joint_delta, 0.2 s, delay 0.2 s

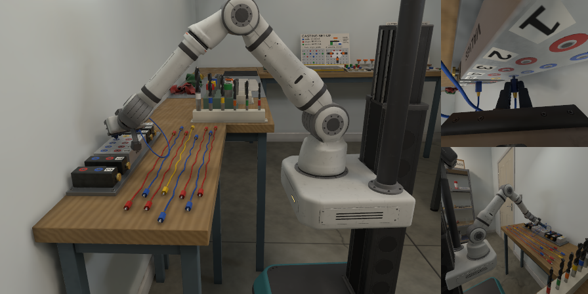R joints -6 36 100 -86 49 126, 720 -95 81, 51 -70 -51, 81 59 0, 13. Torso joints 362. Base. Camera 397 1028 411, -2 -94 -33, -100 3 -2

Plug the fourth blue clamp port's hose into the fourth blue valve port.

R510522488533469477487 T499 B500500500
